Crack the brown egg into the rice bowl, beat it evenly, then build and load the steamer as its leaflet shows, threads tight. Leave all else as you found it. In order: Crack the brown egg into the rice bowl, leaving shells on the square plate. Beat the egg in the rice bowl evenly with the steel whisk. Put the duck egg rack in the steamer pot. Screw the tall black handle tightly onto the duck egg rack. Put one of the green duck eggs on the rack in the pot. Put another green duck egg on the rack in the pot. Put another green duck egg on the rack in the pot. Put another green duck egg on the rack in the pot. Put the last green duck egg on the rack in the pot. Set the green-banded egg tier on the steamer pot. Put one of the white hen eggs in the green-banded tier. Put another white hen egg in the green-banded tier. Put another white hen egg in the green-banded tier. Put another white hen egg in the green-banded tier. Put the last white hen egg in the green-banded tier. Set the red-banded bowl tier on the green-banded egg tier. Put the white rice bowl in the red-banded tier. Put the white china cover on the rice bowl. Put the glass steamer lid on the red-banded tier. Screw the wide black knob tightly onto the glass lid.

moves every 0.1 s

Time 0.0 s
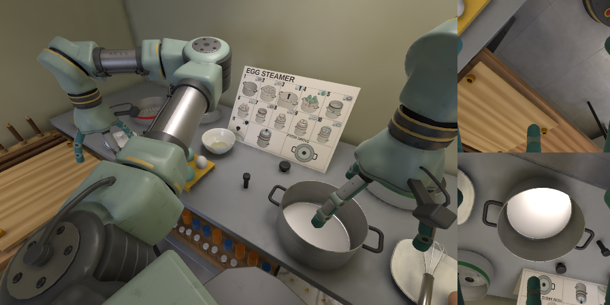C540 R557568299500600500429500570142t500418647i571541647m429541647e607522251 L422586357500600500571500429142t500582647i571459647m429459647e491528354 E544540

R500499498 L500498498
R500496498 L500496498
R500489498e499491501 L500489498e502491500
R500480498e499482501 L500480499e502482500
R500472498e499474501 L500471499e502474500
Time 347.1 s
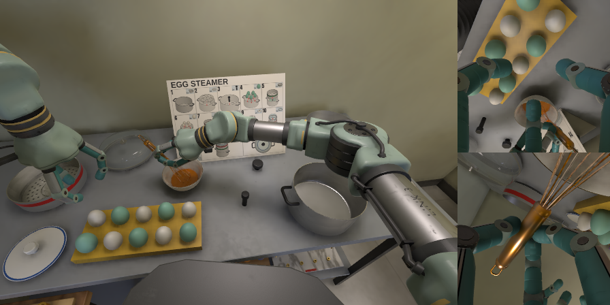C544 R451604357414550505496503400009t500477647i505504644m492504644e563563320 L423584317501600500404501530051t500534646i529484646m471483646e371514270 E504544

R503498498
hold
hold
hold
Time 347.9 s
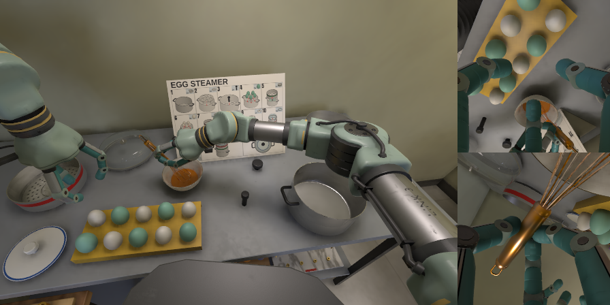C544 R451604357414550505496503400009t500477647i505504644m492504644e563563320 L423584317500600500404500530051t500534646i529484646m471483646e371514270 E504544

hold
hold
R499498512
R495498519
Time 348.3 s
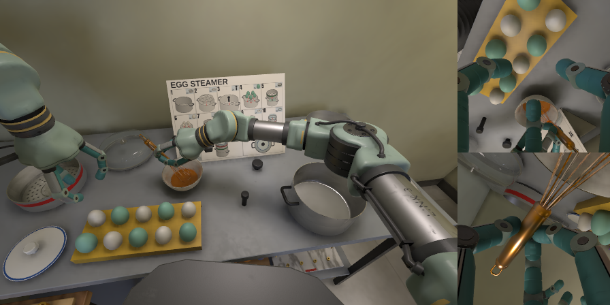C544 R451604359414550505496504400009t500477647i505504644m492504644e563563320 L423584317500600500404500530051t500534646i529484646m471483646e371514270 E504544

R484498498
R480499467
R511498463
R546497485
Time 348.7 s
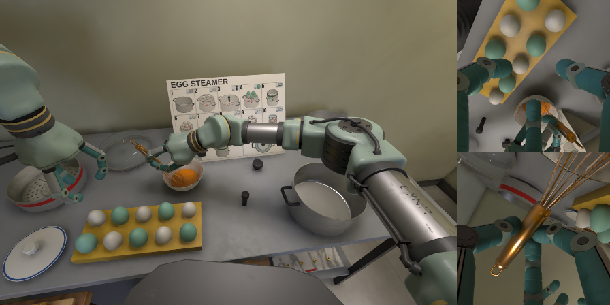C544 R450604352414550505496504400009t500477647i505504644m492504644e561561320 L423584317501600500404501530051t500534646i529484646m471483646e371514270 E504544

R542498519
R506499539
R471499536
R460499498
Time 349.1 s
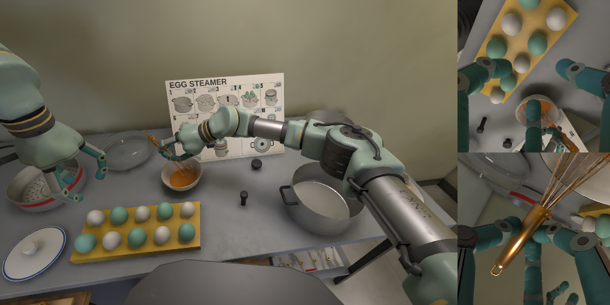C544 R451604363414550505496503400009t500477647i505504644m492504644e560565319 L422584317500600500404500530051t500534646i529484646m471483646e370514270 E504544

R470499459
R511497456
R550497482
R544497519
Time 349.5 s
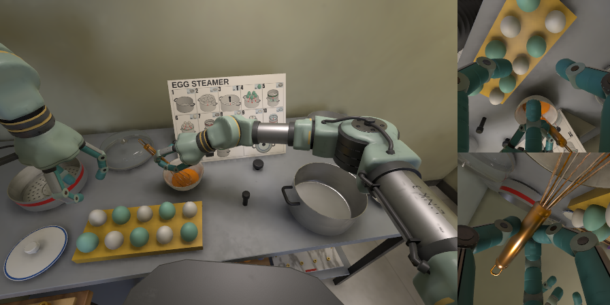C544 R456604353414550506495504400009t500477647i505504644m492504644e567560320 L423584317500600500404500530051t500534646i529484646m471483646e372514271 E504544

R507499540
R470499537
R459500498
R469499459
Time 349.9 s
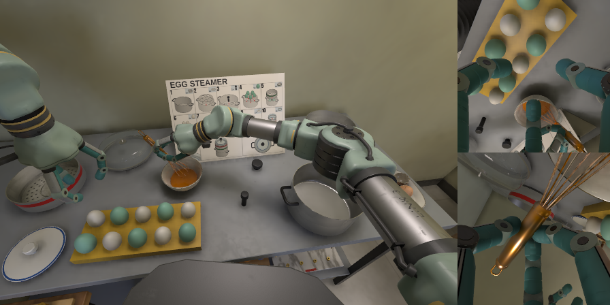C544 R448604360414550505496503400009t500477647i505504644m492504644e558565319 L422584317500600500404501530051t500534646i529484646m471483646e371514270 E504544

R511497456
R551496482
R545497518
R507499540
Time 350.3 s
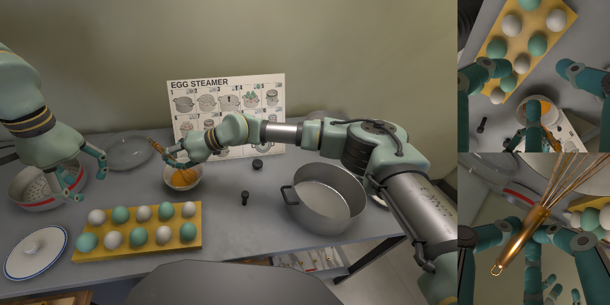C544 R458604355414550506495504400009t500477647i505504644m492504644e570561320 L423584317500600500404500530051t500534646i529484646m471483646e371514271 E504544

R469500537
R459500498
R469498459
R512496456
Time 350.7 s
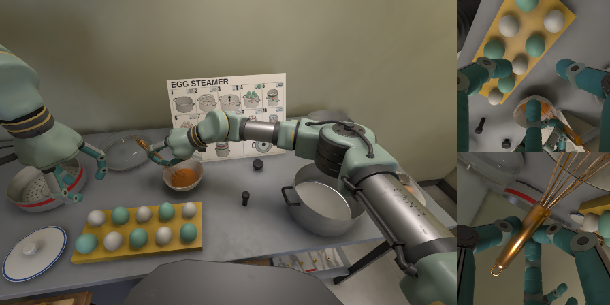C544 R446604355414551505496503400009t500477647i505504644m492504644e559563319 L423584317501600500404501530051t500534646i529484646m471483646e372514270 E504544

R551496482
R545498519
R506499540
R469500537
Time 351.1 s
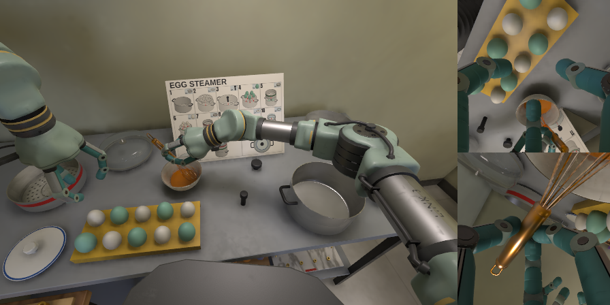C544 R456604359413550506496504400009t500477647i505504644m492504644e566563320 L423583317500600500405500530051t500534646i529483646m471483646e370514271 E504544

R459500498
R470499459
R512497456
R550496482
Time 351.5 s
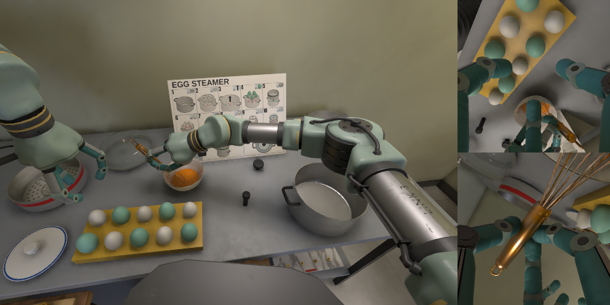C544 R450604352414550505496504400009t500477647i505504644m492504644e562561320 L423584317501600500404501529051t500534646i529484646m471483646e372514270 E504544

R544497519
R506499540
R470500537
R459500498
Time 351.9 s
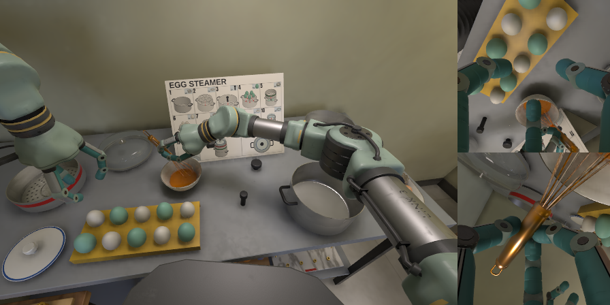C544 R451604363414550505496503400009t500477647i505504644m492504644e560565319 L422584317500600500404500530051t500534646i529484646m471483646e370514270 E504544

R469498459
R511497456
R551497482
R545498519
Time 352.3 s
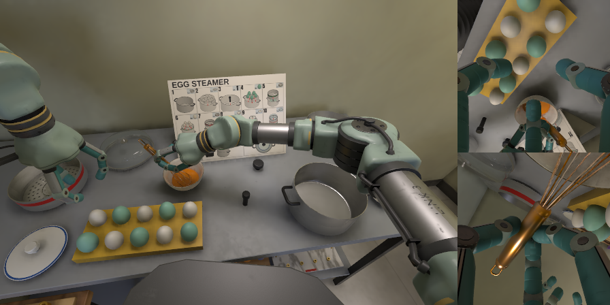C544 R453604353414550506496504400009t500477647i505504644m492504644e567560320 L423584317501600500404501530051t500534646i529484646m471483646e372514271 E504544

R507499540
R469499537
R459500498
R469498459
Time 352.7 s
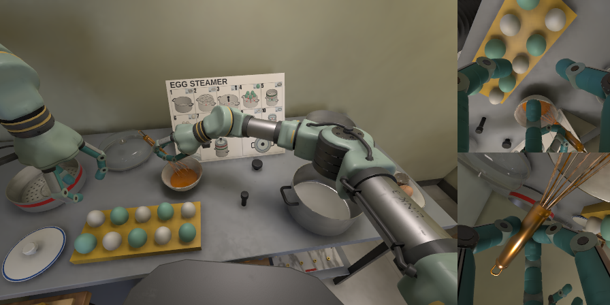C544 R449604363414550505496503400009t500477647i505504644m492504644e557565319 L422584317500600500404500530051t500534646i529484646m471483646e370514270 E504544

R512497456
R551496482
R544498518
R506499540
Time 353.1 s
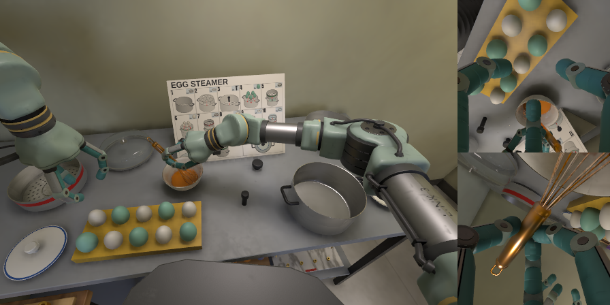C544 R458604355414550506495504400009t500477647i505504644m492504644e570561320 L423584317500600500404500530051t500534646i529484646m471483646e371514271 E504544

R470500537
R462500499
R474498464
R499496467
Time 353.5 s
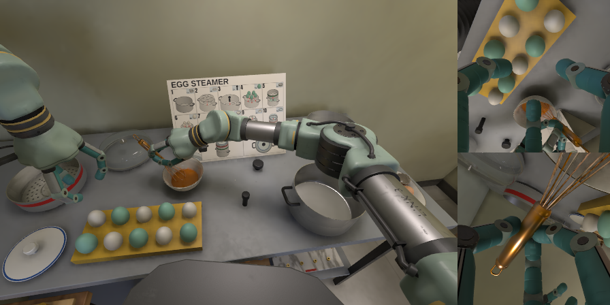C544 R447604356414550505496503400009t500477647i505504644m492504644e559563319 L423584317501600500404501530051t500534646i529484646m471483646e372514270 E504544

R520496492
R522498508
hold
hold
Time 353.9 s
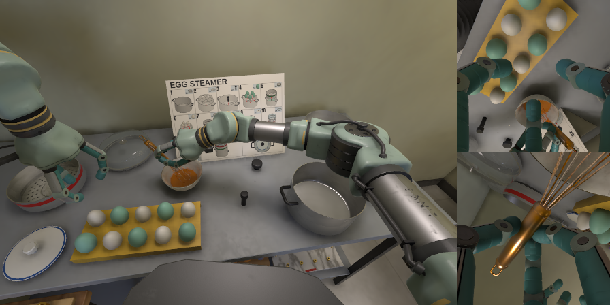C544 R451604357414550505496503400009t500477647i505504644m492504644e563563320 L423584317500600500405500530051t500534646i529484646m471483646e370514270 E504544

hold
hold
hold
R503498499
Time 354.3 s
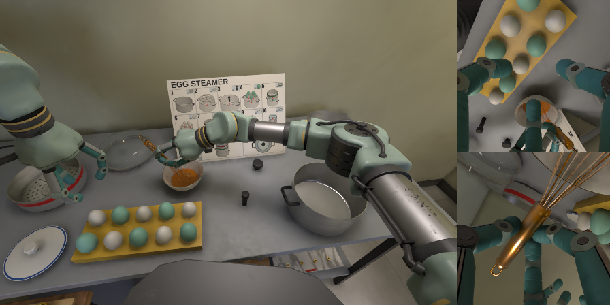C544 R452604357414550505496503400009t500477647i505504644m492504644e564563320 L423584317500600500404500530051t500534646i529484646m471483646e371514270 E504544

hold
hold
hold
hold
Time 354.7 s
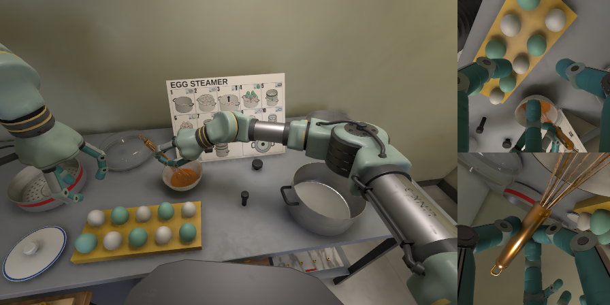C544 R451604357414550505496503400009t500477647i505504644m492504644e563563320 L423584317500600500404500530051t500534646i529484646m471483646e371514270 E504544

hold
hold
hold
hold
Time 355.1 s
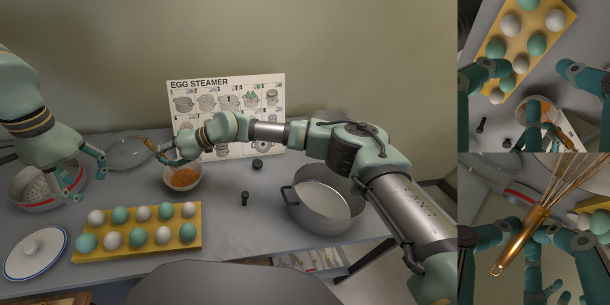C544 R452604357414550505496503400009t500477647i505504644m492504644e563563320 L423584317500600500404500530051t500534646i529484646m471483646e371514270 E504544

hold
hold
hold
hold
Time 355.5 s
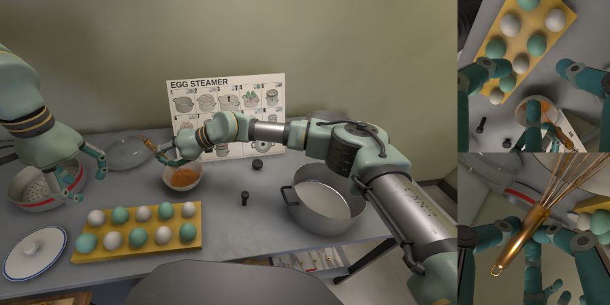C544 R452604357414550505496503400009t500477647i505504644m492504644e563563320 L423584317500600500404500530051t500534646i529484646m471483646e371514270 E504544

hold
R501488498
R501477498
R501468499
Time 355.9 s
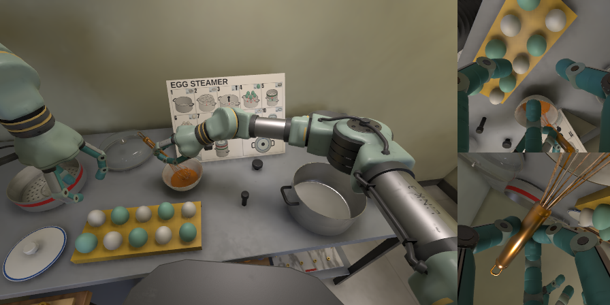C544 R452600357414550505496504400009t500477647i505504644m492504644e564561320 L423584317500600500404500530051t500534646i529484646m471483646e371514270 E504544

R501467499
R501468498
R501470498
R501479498
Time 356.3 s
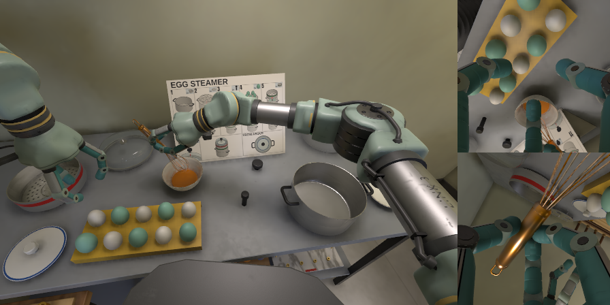C544 R452590357414550505496504400009t500477647i505504644m492504644e564553320 L423584317500600500404500530051t500534646i529484646m471483646e371514270 E504544

hold
hold
hold
hold
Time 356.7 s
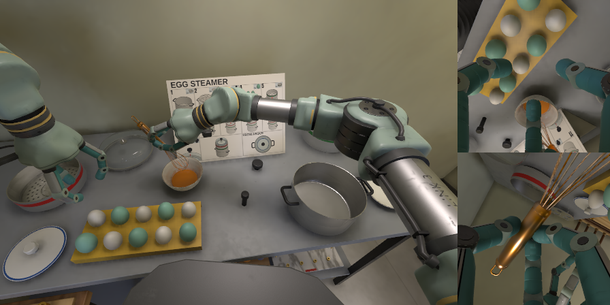C544 R452588357414550505496503400009t500477647i505504644m492504644e564551320 L423584317500600500404500530051t500534646i529484646m471483646e371514270 E504544

hold
R500499498
hold
hold
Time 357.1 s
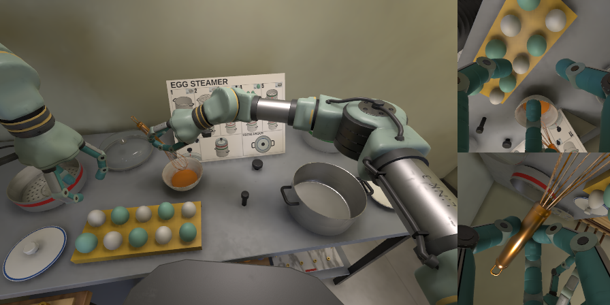C544 R451588357414550505496503400009t500477647i505504644m492504644e564551321 L423584317500600500404500530051t500534646i529484646m471483646e371514270 E504544

R500498499
hold
hold
hold
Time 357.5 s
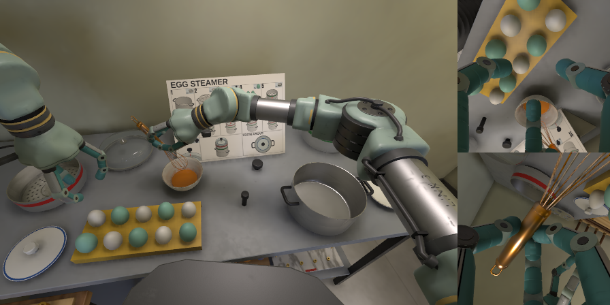C544 R451588357414550505496503400009t500477647i505504644m492504644e564552321 L423584317500600500404500530051t500534646i529484646m471483646e371514270 E504544

R514491497501497498500
R528486496502494496500
R546486495503489493500
R557493494504486491500
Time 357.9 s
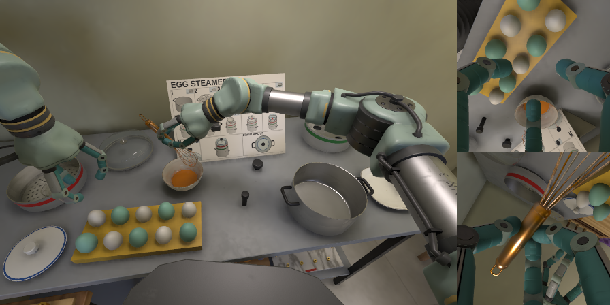C544 R461585356416555500504506400009t500477647i505504644m492504644e570549320 L423584317500600500404500530051t500534646i529484646m471483646e371514270 E504544

R564499493504484490500
R566501493505484489500
R566502493504484489500
R565501493505484488500
